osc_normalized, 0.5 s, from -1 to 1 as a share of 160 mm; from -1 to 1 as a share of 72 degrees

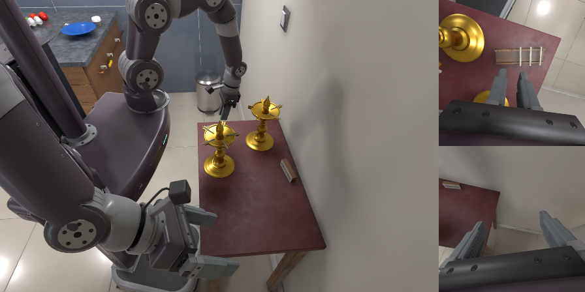R 366 -216 380, 74 24 -63, 51 -81 28, 94. L 269 394 150, -17 -8 -98, -37 93 -1, 22. Base. Camera 394 -364 795, -12 66 -74, 98 19 1

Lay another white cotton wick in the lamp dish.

[0.000, 0.002, 0.000, 0.000, 0.000, 0.000, -1.00, -0.245, 0.010, -0.488, -0.044, 0.079, 0.147, 0.53, 0.000, 0.000, 0.000]
